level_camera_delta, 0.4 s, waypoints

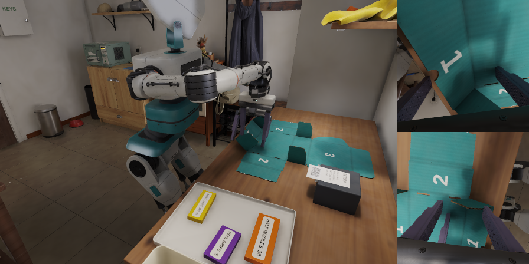R 213 429 849, -1 100 1, -87 -2 49, 79. L 207 501 920, -25 86 -44, 86 -1 -51, 128. Base. Camera 519, -1 44 90, 100 2 0

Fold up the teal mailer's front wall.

R540505480500501498491 L497513503505501505500
